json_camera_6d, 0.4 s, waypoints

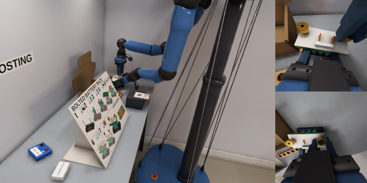R -134 -145 1499, -10 89 44, 42 -36 83, 31. L -145 -60 1474, -72 30 63, 55 -32 77, 62. Base. Camera 652, 10 -89 -44
{"right": {"position": [-0.134, -0.145, 1.499], "rotation": [-0.904, -0.264, 0.338, 0.417, -0.360, 0.834], "gripper": 0.031}, "left": {"position": [-0.145, -0.060, 1.474], "rotation": [-0.433, -0.899, -0.068, 0.548, -0.322, 0.772], "gripper": 0.062}, "base": [0.000, 0.000, 0.000]}

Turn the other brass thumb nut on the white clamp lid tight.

{"right": {"position": [-0.134, -0.145, 1.499], "rotation": [-0.884, 0.123, -0.450, -0.456, -0.429, 0.779], "gripper": 0.031}, "left": {"position": [-0.145, -0.060, 1.474], "rotation": [-0.433, -0.899, -0.066, 0.548, -0.320, 0.773], "gripper": 0.058}, "base": [0.000, 0.000, 0.000]}
